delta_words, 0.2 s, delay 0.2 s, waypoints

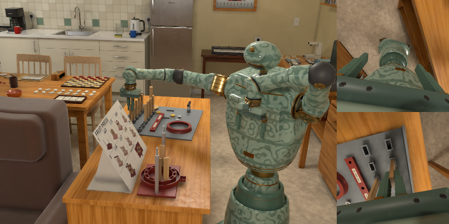R -210 709 1965, -1 100 0, -97 -1 23, 9. L 364 605 1411, 0 100 0, -70 0 71, 110. Base. Camera 832, 1 35 94, 100 -2 0

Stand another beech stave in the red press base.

R right 1 up 25 tipaway 0 close 9 L down 1 tipaway 0 B500500500
